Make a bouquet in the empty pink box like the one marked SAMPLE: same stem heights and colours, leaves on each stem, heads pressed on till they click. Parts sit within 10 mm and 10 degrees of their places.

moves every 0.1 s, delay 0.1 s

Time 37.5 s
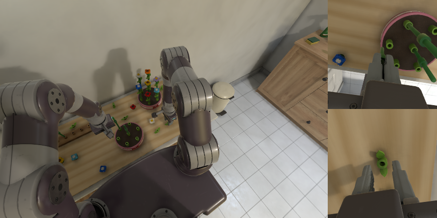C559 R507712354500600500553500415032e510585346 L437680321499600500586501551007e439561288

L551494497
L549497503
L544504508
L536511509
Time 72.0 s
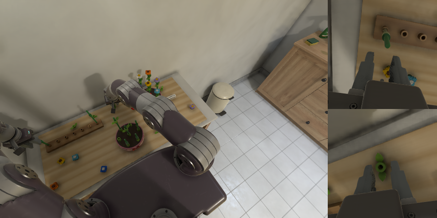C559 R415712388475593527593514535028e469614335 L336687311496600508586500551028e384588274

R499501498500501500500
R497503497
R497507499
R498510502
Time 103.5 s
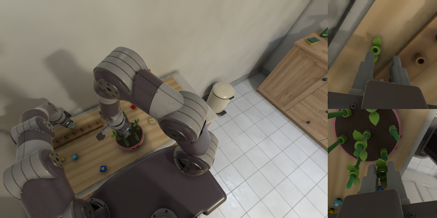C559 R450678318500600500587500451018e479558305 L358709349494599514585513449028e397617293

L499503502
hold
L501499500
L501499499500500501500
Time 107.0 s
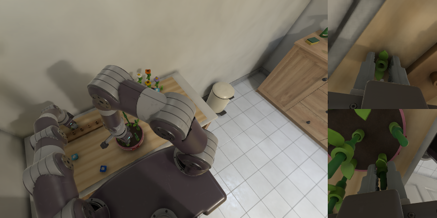C559 R449695315500600500587500451028e469572307 L357718352493599515585514450018e398630294

hold
R501496500 L502495499
R501490500 L502489499
R502479500 L508480499
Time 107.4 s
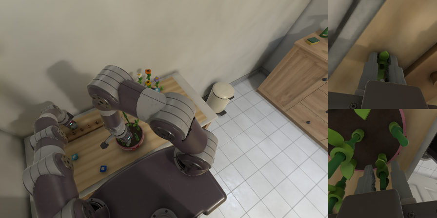C559 R449694315500600500587500451028e470570306 L357717351493599515585514450018e398627294

R504467500 L519471499
R510460502 L530465499499500499500
R521458504 L540466499498500498500
R531462508 L546468499498500497500
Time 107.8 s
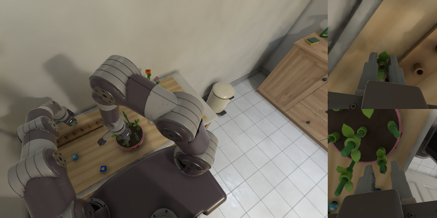C559 R452680316500600500587500451028e481557304 L366706351493599515585514450018e403606296

R540472511 L547470500
R546482512500500499540 L548471500499500497500
R550490513500500499540 L549473500498500497500
R551497513500500499522 L549473500
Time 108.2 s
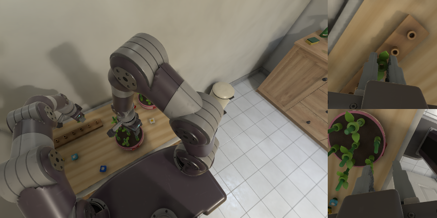C559 R468670321499600500587501451063e495548305 L385693351496599513586510450018e412590296

R552502513 L550474500499499498500
R550505512 L549474500499499497500
R546506512 L549474499498500497500
R536505509 L548474499498500497500
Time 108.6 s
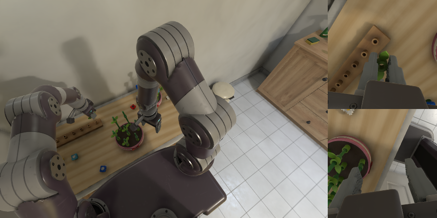C559 R489671327499600500587500451070e505547310 L405682351498599512587508451018e424577295

R525503506 L549474500
R514501503 L549475500499500498500
R506500501 L549475499499500497500
L549474499498500497500
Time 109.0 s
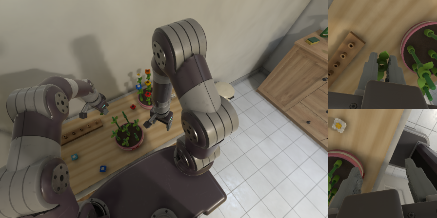C559 R498672330500600500587500451070e508548312 L426672350500599510587505451018e435569292

L548474499
L545477500499500498500
L539481500499500497500
L528487499
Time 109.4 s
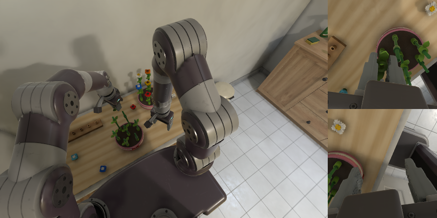C559 R498672330500600500587500451070e508548313 L446662350503600508587502451018e444563290

L516494500
L507499499
L502500499
R500499498
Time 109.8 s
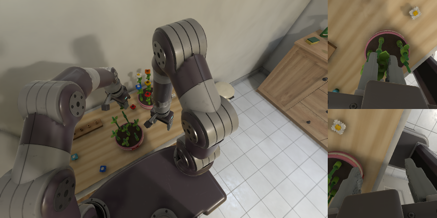C559 R498672330500600500587500451070e508548313 L452660350504600508587500451018e446563289

hold
hold
hold
hold
R499499499 L498500498
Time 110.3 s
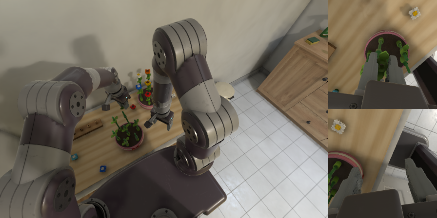C559 R498672330500600500587500451070e508548313 L452660350504600508587500451018e446563289

hold
R499499498
hold
hold
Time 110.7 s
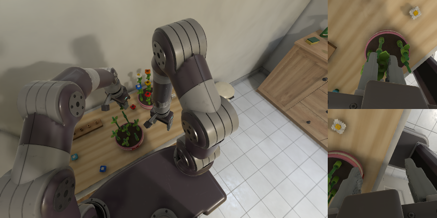C559 R498672330500600500587500451070e508548312 L451660350504600508587500451018e446563289

R500500499 L496504495
L492510491
L492509491
L495507493
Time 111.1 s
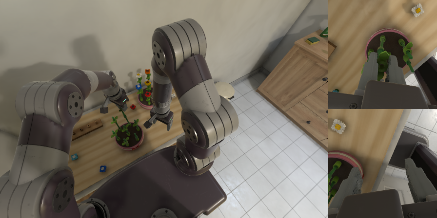C559 R498672330500600500587500451070e508548313 L449663348504600508587500451018e445563289

L498506497
L500506498
L500507499
L500508499
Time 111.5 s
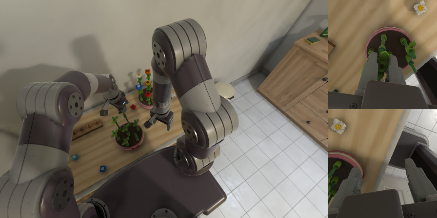C559 R498672330500600500587500451070e508548313 L448666347504600508587500451018e445565290

L500511499
L500515499
L500518498
L500518499
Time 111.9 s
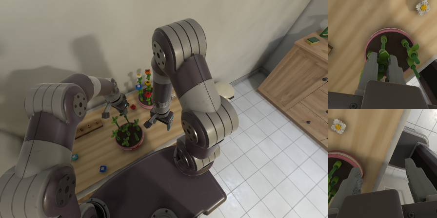C559 R498672330500600500587500451070e508548313 L448673347504600508587500451018e445568292

L500514499
L500509499
hold
L500501498
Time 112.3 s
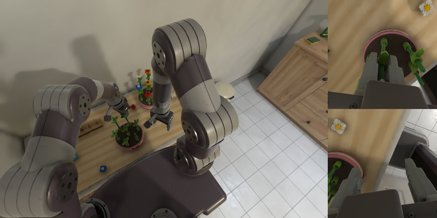C559 R498672330500600500587500451070e508548312 L448678347504600508587500451018e445571294

hold
hold
L499500499500500500510
hold
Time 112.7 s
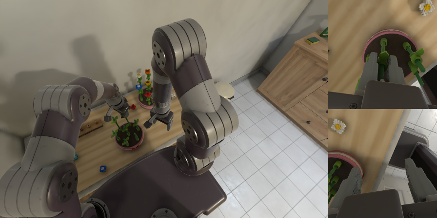C559 R498672330500600500587500451070e508548313 L448678347504600508587500451020e445571294

hold
hold
L501497499
L500493499
L500486498
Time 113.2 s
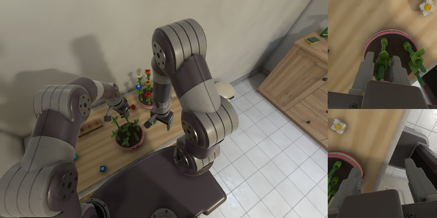C559 R498672330500600500587500451070e508548312 L449677347504600508587500451028e445571293

L498476496
L496468493
L491470483499500501500
L485478474498500501500
